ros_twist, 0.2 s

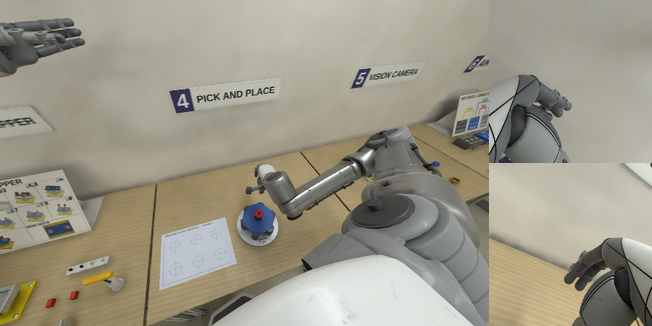R 476 -313 196, 23 -3 -97, 87 -45 21, 64, tips 12 11 134, 26 91 135, 7 91 135, -11 44 71. L 694 76 713, -6 -99 9, -100 7 1, 104, tips 9 10 133, 25 -112 135, 7 -113 135, -11 -113 131. Camera 126 -41 761, 61 -35 -71, -49 -87 0

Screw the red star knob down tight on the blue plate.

right_twist: {linear: {x: 0.037, y: -0.023, z: 0.020}, angular: {x: -0.05, y: -0.09, z: 0.12}}
right_gripper: {position: 0.064}
right_thumb: {thumb_x: 0.000, thumb_y: 0.000, thumb_z: 0.000}
right_index: {index_x: 0.000, index_y: 0.000, index_z: 0.000}
right_middle: {middle_x: 0.000, middle_y: 0.000, middle_z: 0.000}
right_ring: {ring_x: 0.000, ring_y: 0.000, ring_z: 0.000}
left_twist: {linear: {x: 0.000, y: 0.000, z: 0.000}, angular: {x: 0.00, y: 0.00, z: 0.00}}
left_gripper: {position: 0.104}
left_thumb: {thumb_x: 0.000, thumb_y: 0.000, thumb_z: 0.000}
left_index: {index_x: 0.000, index_y: 0.000, index_z: 0.000}
left_middle: {middle_x: 0.000, middle_y: 0.000, middle_z: 0.000}
left_ring: {ring_x: 0.000, ring_y: 0.000, ring_z: 0.000}
